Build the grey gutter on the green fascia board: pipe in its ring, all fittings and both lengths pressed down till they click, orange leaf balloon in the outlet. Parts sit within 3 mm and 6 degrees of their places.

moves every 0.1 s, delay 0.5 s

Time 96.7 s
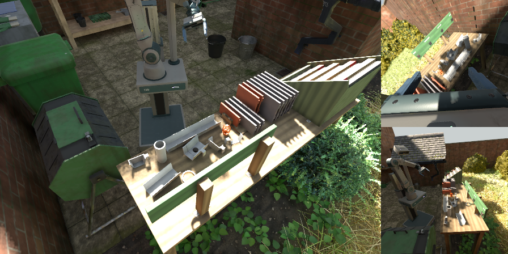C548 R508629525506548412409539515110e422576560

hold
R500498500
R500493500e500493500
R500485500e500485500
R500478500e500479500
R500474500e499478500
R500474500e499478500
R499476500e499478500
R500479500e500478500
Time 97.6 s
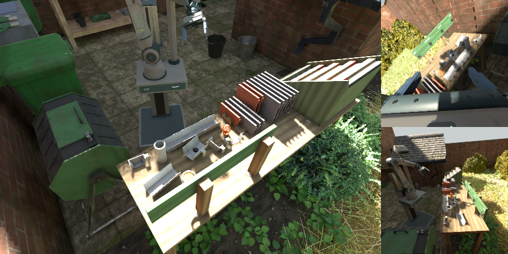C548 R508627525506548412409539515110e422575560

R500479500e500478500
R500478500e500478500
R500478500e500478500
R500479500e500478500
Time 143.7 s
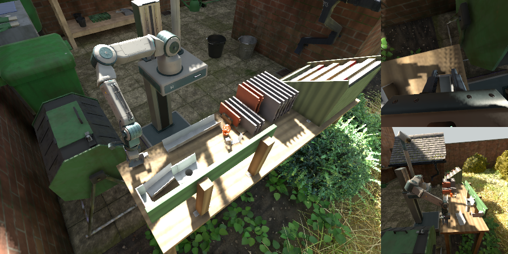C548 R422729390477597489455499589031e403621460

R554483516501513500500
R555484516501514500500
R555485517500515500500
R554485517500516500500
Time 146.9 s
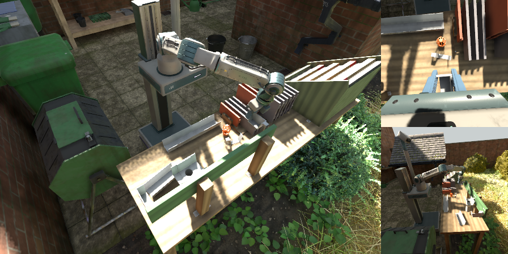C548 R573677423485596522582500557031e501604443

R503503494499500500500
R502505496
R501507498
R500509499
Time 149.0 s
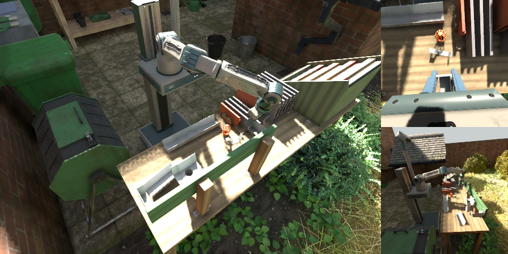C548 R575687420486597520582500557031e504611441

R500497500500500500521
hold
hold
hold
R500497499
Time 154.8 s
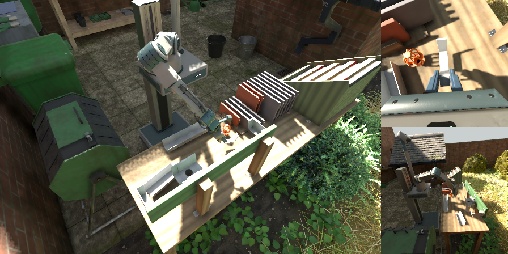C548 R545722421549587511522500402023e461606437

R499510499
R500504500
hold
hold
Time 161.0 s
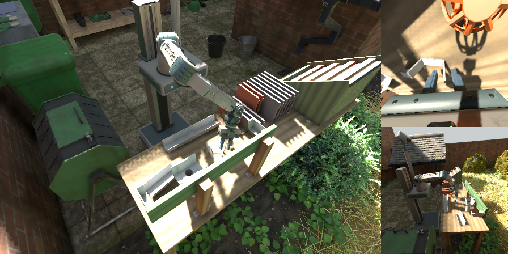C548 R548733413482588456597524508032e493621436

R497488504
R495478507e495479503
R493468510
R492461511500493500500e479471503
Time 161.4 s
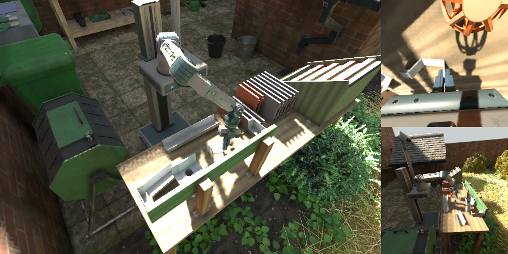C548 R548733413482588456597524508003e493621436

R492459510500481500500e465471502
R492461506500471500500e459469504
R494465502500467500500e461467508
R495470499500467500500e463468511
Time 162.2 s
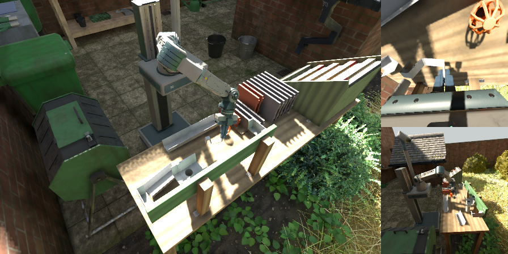C548 R544712418493588453592523530003e480604438

R495479494500468500500e475477518
R494481493500468500500e481479518
R494483492500471500500e483485514
R494484492500473500500e473502504
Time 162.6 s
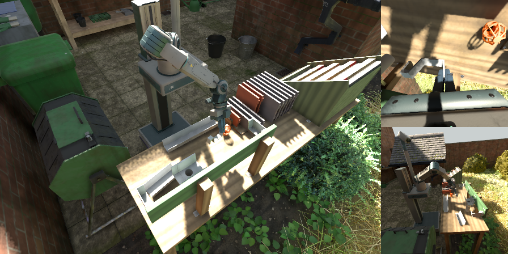C548 R542701418515588456569523569003e465592443

R494484491500473500500e461521496
R493485491500473500500e455536491
R492483490500472500500
R491480489500469500500
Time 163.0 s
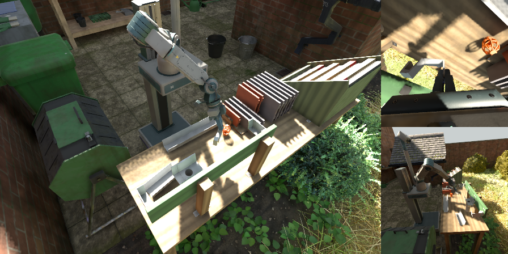C548 R539692415533588467531523592003e455582450

R490477484500468500500
R491477477500468500500e492534489
R497483474499475500500e509517489
R505493474499487500500
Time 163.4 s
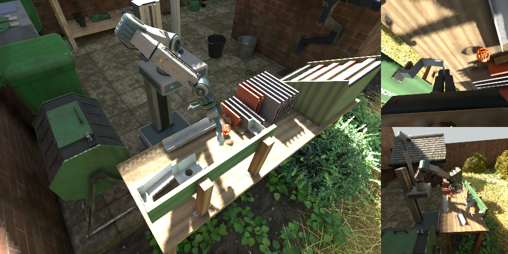C548 R536686412543588482495522597003e441588450

R509501478
R510505482e518503492
R508505488e513500495
hold
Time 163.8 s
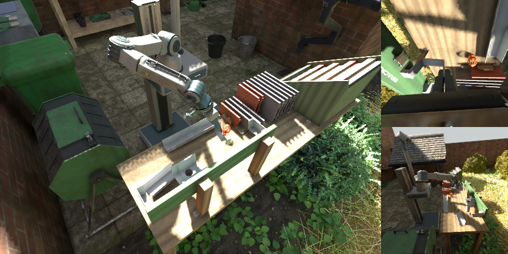C548 R532677405547588503454522586003e430606446

hold
hold
R500500500500499500500
hold
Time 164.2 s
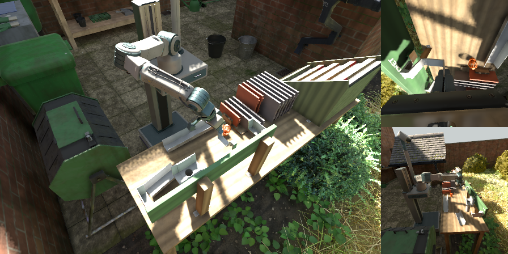C548 R535676396547588508445522580003e437609442

hold
hold
R502500499500501500500
R504501497
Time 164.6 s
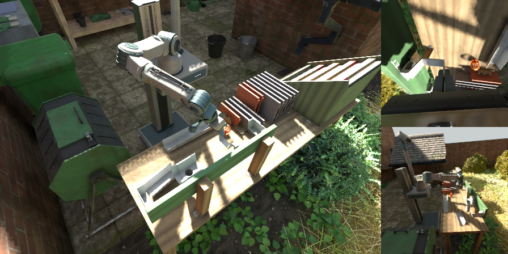C548 R536676394546588507445522580003e438609441

R505503496e505499499
R503505497e506497499
R502507499e504496500
R501508500e503497500
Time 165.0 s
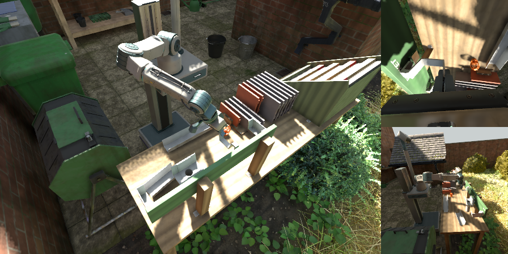C548 R536676394546588508444522580003e439609441

R500512500e501501500
R500514500e500505499
R500516500e500507498
R500515500
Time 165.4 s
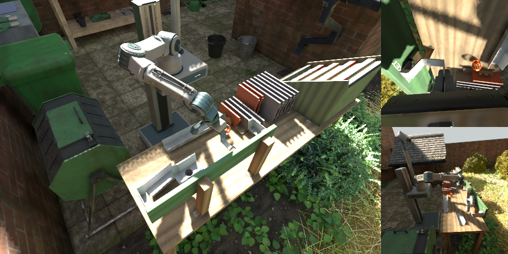C548 R537678393546588508445522580003e441609440

R500515501
R500513500e502502499
R500516500500500500500e504500499
R500519500e507500498
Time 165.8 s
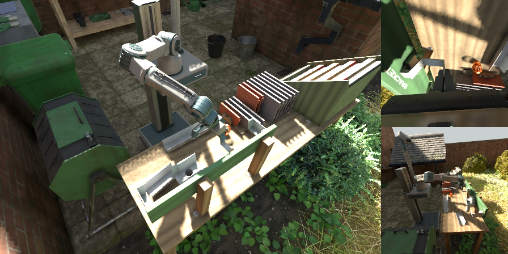C548 R538683393546588508445522580003e442610440

R500520500
R500519500
R500513500
R500507500
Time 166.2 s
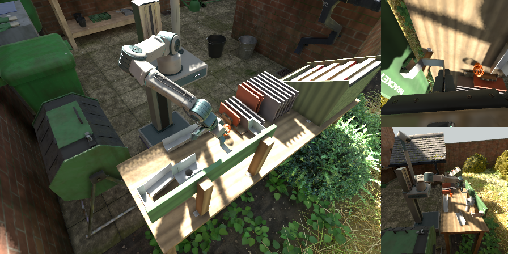C548 R538686393548587506445525580003e442611439

R500501500
R500497500
R500496500
hold
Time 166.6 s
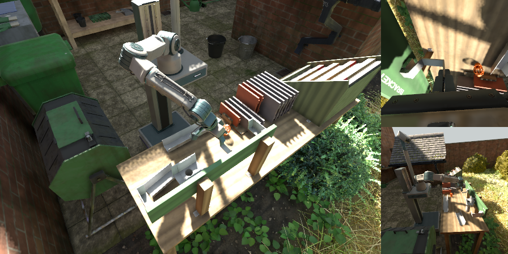C548 R538686393548588506445524580003e443609440

hold
R500496500500500500528
hold
hold
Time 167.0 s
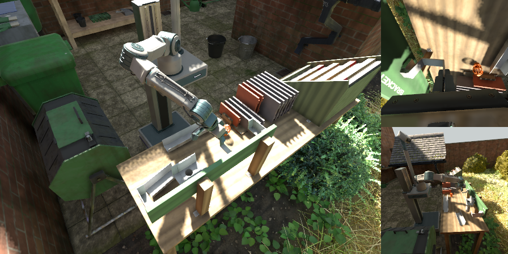C548 R538686393547588507445522580003e443609440

hold
R498497501
R495488501
R490477501
R484467500499501501500
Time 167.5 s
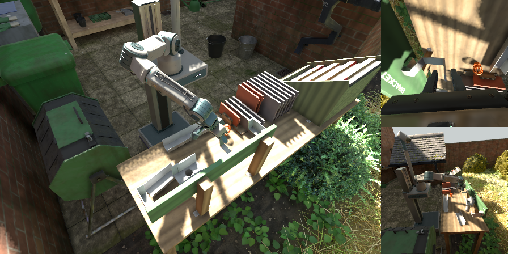C548 R538685393547588507445523580031e443608440

R473472498496501504500
R459492496493501508500
R450514493490502511500
R447527491488502514500
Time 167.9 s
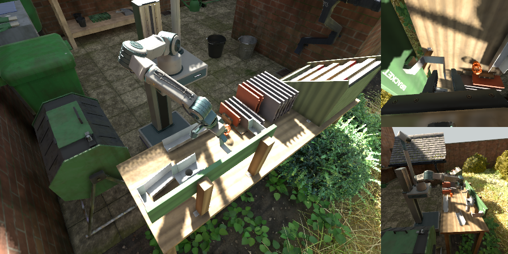C548 R536682393547588507445522580031e442607441

R448532490486502517500
R448533490484503519500e510471513
R448532490483503520500e520469511
R447531491483503521500e521478506
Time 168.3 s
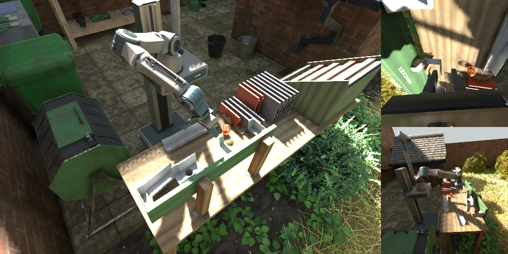C548 R523675392540592500444524580031e436599446

R447531490483503521500e510496499
R447531490483503521500e495515492
R449532489484503519500e482532487
R452532488485503518500e473545485
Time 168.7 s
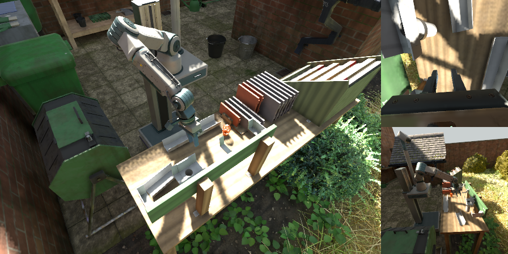C548 R502688388517597480441526577031e435589452

R456534487487503516500e476549485
R462536487490502514500e486545486
R472534487493501510500e497536487
R485528489496501506500
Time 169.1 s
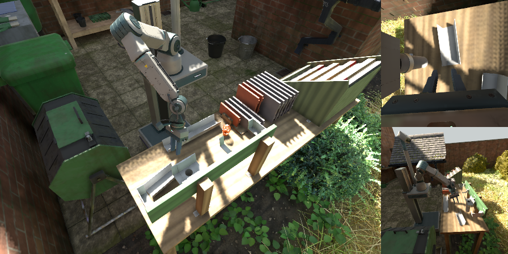C548 R480701385488590458436525573031e438587452

R494518492
hold
hold
hold
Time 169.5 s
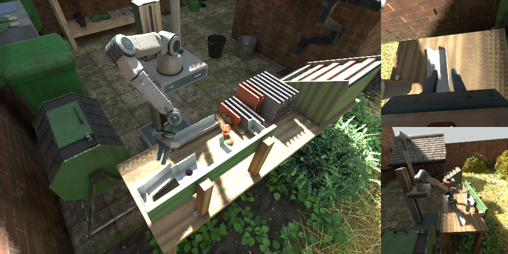C548 R463715380468578446433522571031e430604447

R500500500
R499505498
R498514493499500500500
R498522490
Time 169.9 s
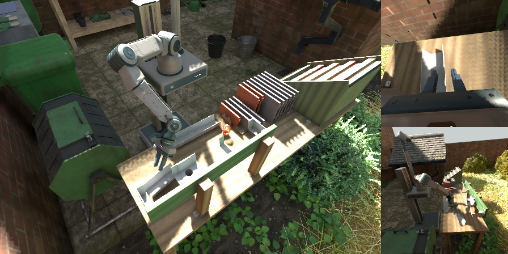C548 R460721377465575444433522571031e430612444

R498526489
R498523489
R498519491
R499512495
R500505498
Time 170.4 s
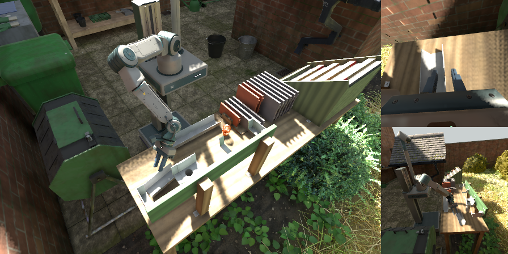C548 R460723376465575444433522571031e430615443

hold
hold
R500500500
R500500500500500500469
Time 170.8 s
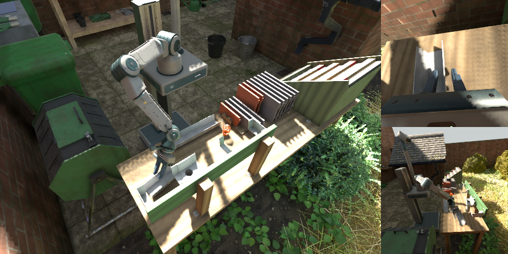C548 R459733372465575443433522571031e431623440

hold
hold
hold
R500495500
R499487501
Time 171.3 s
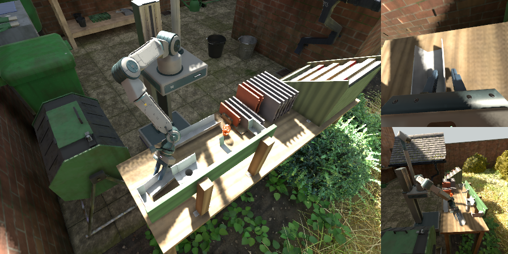C548 R459734372465575443433523571031e432625440

R499476501
R499466502
R499456502e497462511
R498449503500501500500e499456514
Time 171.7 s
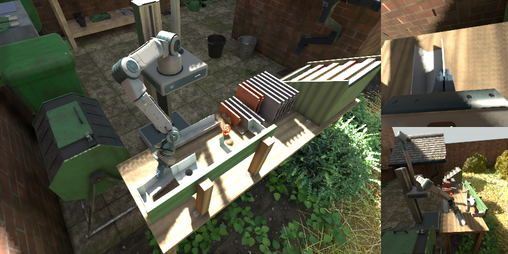C548 R459734372465575443433523571002e432625440

R498445504500502500500e493462517
R498445503500503500500e488470518
R497445502500503500500
R498445499500504500500
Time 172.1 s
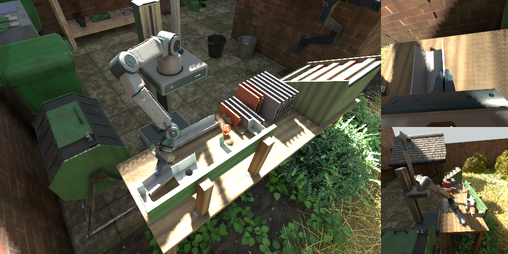C548 R458726372465575443433523571002e430618442

R502445496500504500500
R503447490500504500500
R506450482500504500500
R510455473500504500500
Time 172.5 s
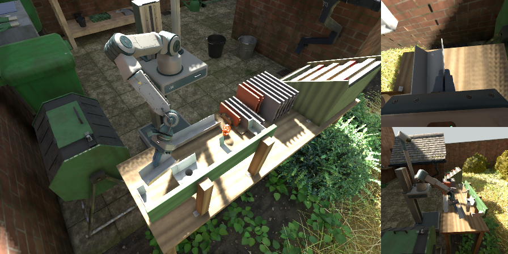C548 R458704373464575444435523572002e428602449

R515464464499503500500
R517474456499503500500
R518489454499503500500
R518505457500503500500
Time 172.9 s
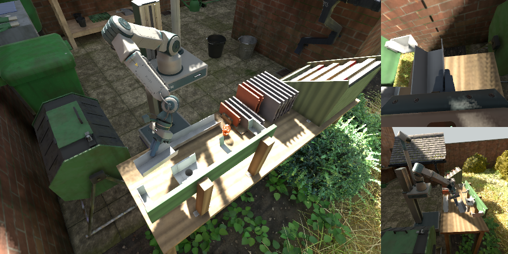C548 R458682371461575446439523576002e429589455

R514518467
R507526482
R502526494
R500522499
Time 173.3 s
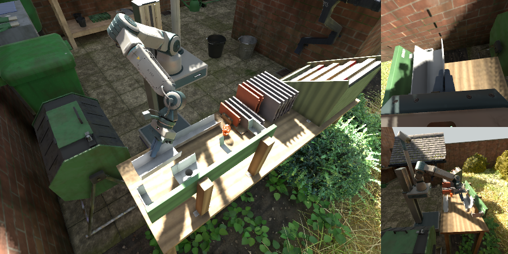C548 R463666358459575448443523579002e437588452

R501514500499500500500
R500507500
hold
hold
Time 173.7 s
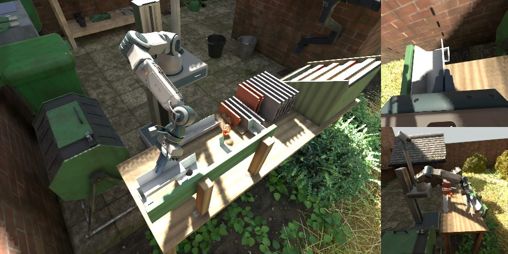C548 R468672344457575450445522580002e446600442

hold
R497502498
R494504496
R494507496
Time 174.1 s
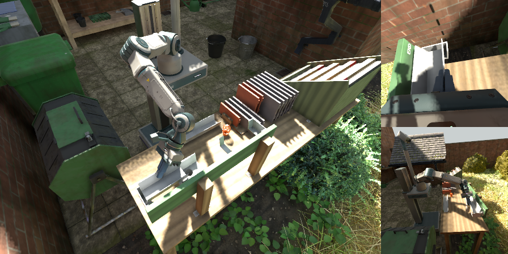C548 R468679344457575449445523580002e446603441

R497509498
R500512500
R500513501
R500513501
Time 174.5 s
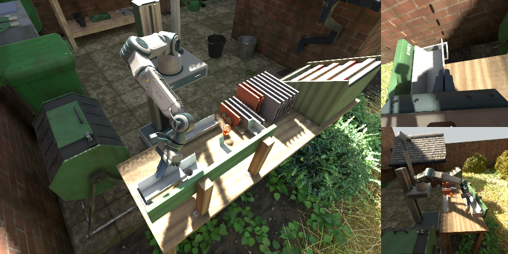C548 R468679343457575449445523580002e446603441

R500513500
R501513500
R499513501
R499517501
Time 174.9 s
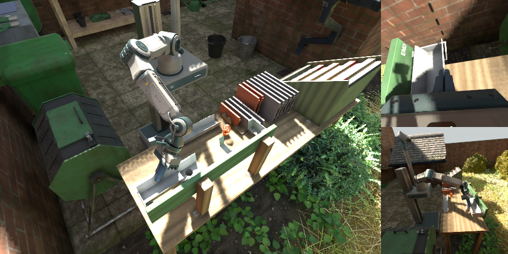C548 R466683342457575449445523580002e445606440

R499521501
R499521500
R499520501
R499514501
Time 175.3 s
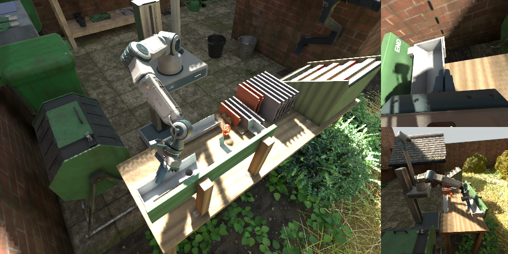C548 R466687342457574449445523580002e446608439

R499508500
R499502500
R499498500
R499497501
